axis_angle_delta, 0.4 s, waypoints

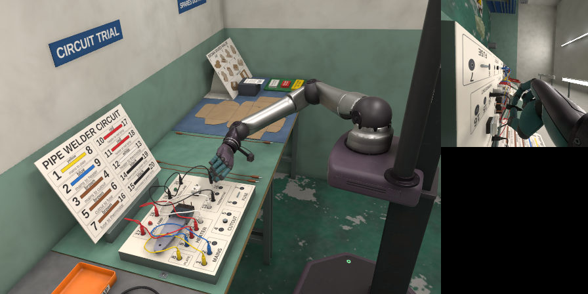R 516 256 884, 44 74 -52, -71 64 31, 0, tips 17 34 107, 21 54 108, 6 45 63, -11 43 56, -22 42 51. Base. Camera -59 1083 1591, 46 -73 -50, -86 -50 -7

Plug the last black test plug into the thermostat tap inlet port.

position: -0.9 0.4 -1.1; rotation: -0.91 -0.41 0.04 13.3; thumb: 0.2 1.1 -0.6; index: 0.0 -0.8 -0.5; middle: 0.0 0.0 0.0; ring: 0.0 0.0 0.0; little: 0.0 0.0 0.0
base: 0.0 0.0 0.0
